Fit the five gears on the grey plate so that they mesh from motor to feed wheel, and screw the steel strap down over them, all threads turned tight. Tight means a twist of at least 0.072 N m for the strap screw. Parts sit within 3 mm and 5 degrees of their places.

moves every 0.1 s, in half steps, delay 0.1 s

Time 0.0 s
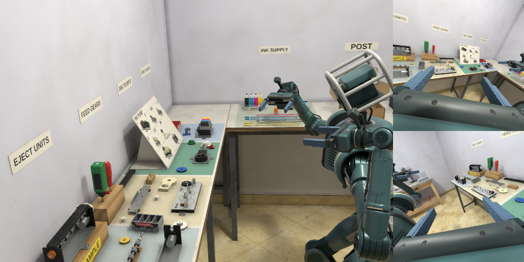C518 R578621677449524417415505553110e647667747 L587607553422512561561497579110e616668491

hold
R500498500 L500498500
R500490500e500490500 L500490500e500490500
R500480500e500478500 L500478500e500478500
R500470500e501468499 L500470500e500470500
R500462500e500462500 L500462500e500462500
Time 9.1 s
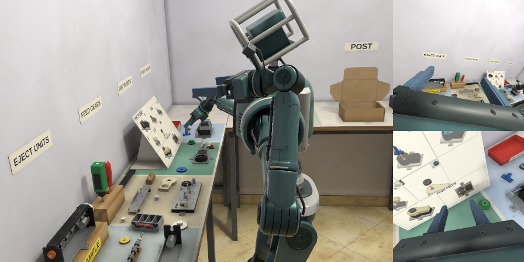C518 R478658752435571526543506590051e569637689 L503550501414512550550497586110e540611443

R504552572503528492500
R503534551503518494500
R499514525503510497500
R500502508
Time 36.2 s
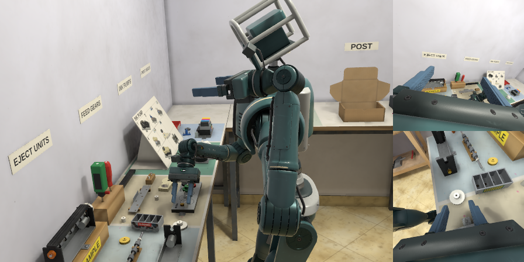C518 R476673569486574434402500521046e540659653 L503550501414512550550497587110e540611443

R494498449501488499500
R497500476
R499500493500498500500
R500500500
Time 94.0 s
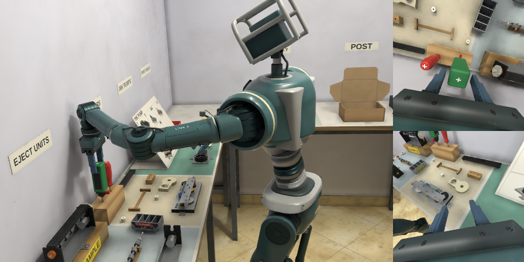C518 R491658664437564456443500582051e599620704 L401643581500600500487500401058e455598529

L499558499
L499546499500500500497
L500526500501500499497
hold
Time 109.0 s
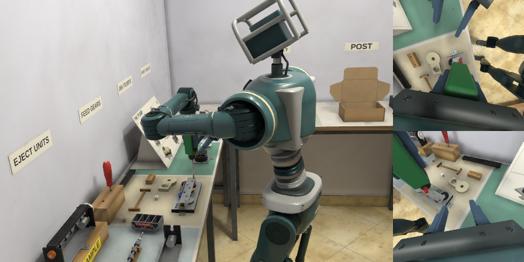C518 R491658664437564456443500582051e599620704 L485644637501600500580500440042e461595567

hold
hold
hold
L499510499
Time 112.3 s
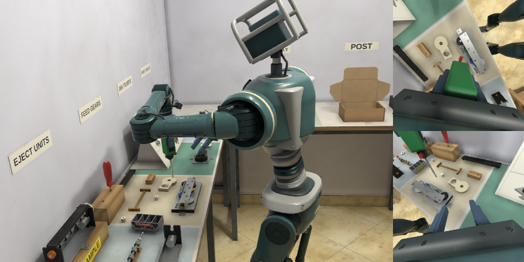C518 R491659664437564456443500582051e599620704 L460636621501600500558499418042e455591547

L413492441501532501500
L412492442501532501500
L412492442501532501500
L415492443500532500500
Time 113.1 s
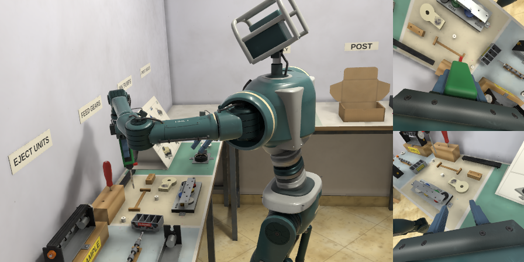C518 R491658664437564456443500582051e599620704 L423634595501600500515499401042e454589529

L416492444501532501500
L419494447501530501500
L441500462500522500500
L464504479499514501500
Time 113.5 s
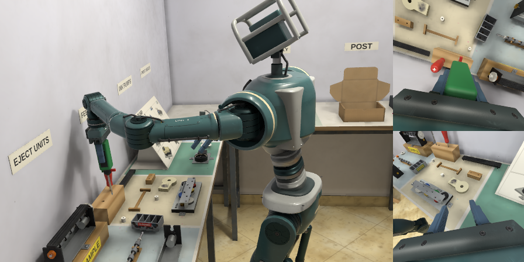C518 R491658664437564456443500582051e599620704 L405633583502600500493500400042e454587528

L485504492
hold
L501498499
hold
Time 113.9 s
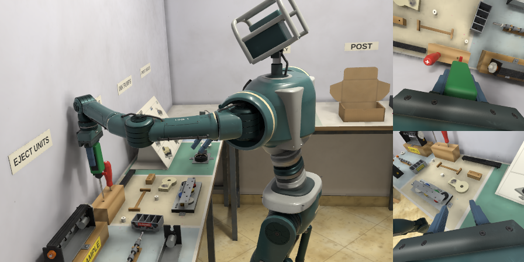C518 R491658664437564456443500582051e599620704 L400633580501600499487499401042e454587530

hold
L501498501
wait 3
L500504503503500503500
L500510506504500507500
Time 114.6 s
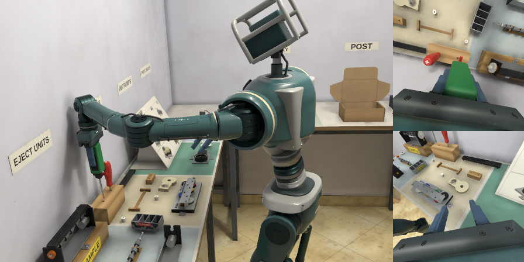C518 R491658664437564456443500582051e599620704 L400634580501600499487499401042e454587529

L500514503
L500514503
L499516501
L500516500
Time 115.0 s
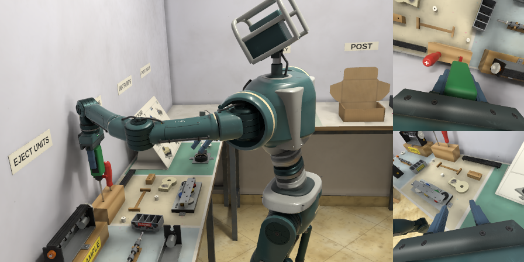C518 R491658664437564456443500582051e599620704 L400637580498600501487500401042e454589528

L501510499
hold
hold
L500516500
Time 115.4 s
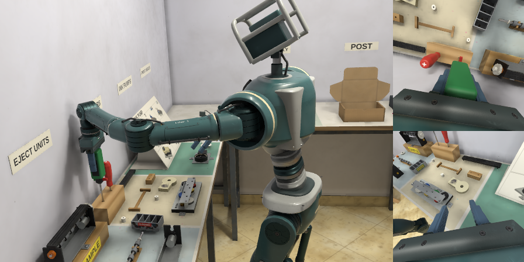C518 R491658664437564456443500582051e599620704 L400639580498600501486500401042e454590527

L500538500
L500552500
L500550500501500501500
L501538501
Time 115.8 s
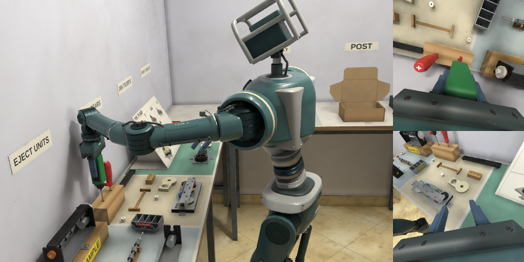C518 R491658664437564456443500582051e599620704 L400646580498600501486500401042e454593527

L500526500500500500514
L499512501
hold
hold
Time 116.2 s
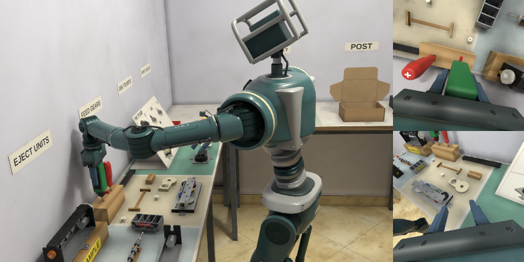C518 R491658664437564456443500582051e599620704 L400652580498600501486501401053e455596528

hold
hold
L501476499
L501448499
L500418500
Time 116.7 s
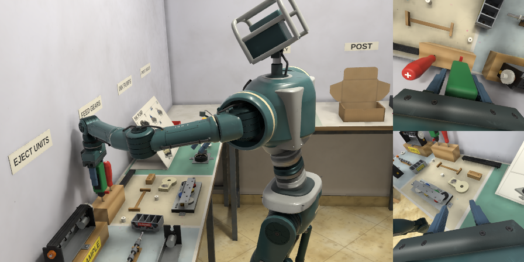C518 R491658664437564456443500582051e599620704 L400651580498600501486500401056e455595527

L506402497500500500505
L528416483
L554444467499500499506
L576470452
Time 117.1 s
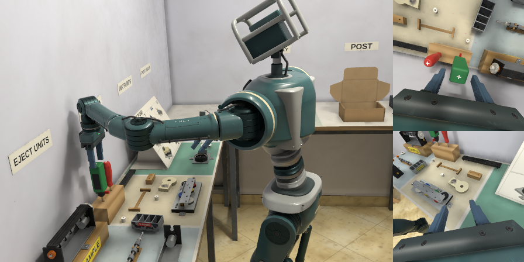C518 R491658664437564456443500582051e599620704 L403633579497600501486501401061e455588524

L584484447499500496503
L573494455
L552496468
L529498484
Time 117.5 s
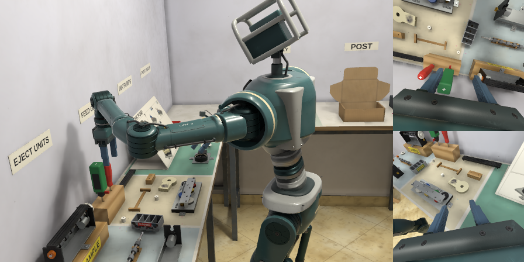C518 R491658664437564456443500582051e599620704 L420628569499600501487501401070e460588506

hold
hold
L500502500
hold
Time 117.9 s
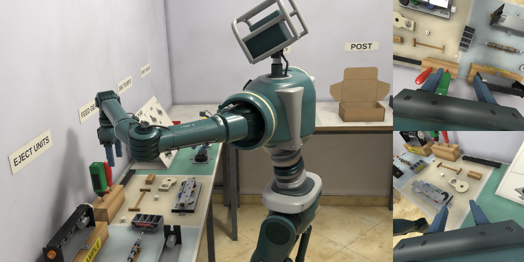C518 R491658664437564456443500582051e599620704 L422628568500600501487501401070e460588505

hold
hold
hold
hold
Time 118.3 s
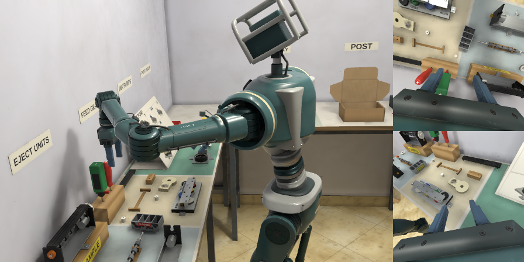C518 R491658664437564456443500582051e599620704 L422628568500600501487501401070e460588505

hold
hold
hold
hold
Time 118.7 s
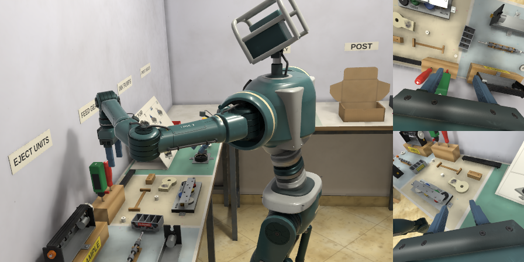C518 R491658664437564456443500582051e599620704 L422628568500600501487501401070e460588505

done
